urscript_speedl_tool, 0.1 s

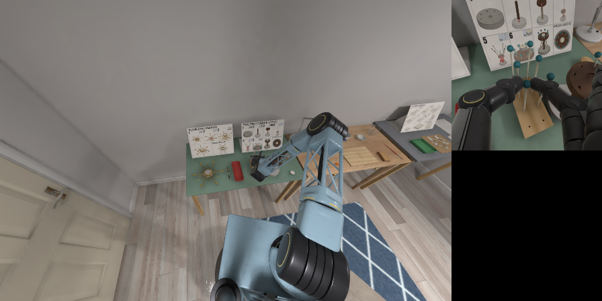R 270 1008 702, 21 51 83, 97 0 -25, 8, tips 0 -17 175, 30 109 170, 0 14 177, -30 109 170. Base. Camera 2012, 0 79 61, 100 0 0

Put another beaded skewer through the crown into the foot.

speedl(in_tool([0.115, 0.002, -0.067, 0.00, 0.00, 0.00]), a=5)
rq_move(255)
set_thumb([0.000, 0.000, 0.000])
set_index([0.000, 0.000, 0.000])
set_middle([0.000, 0.000, 0.000])
set_ring([0.000, 0.000, 0.000])
set_base([0.000, 0.000, 0.00])
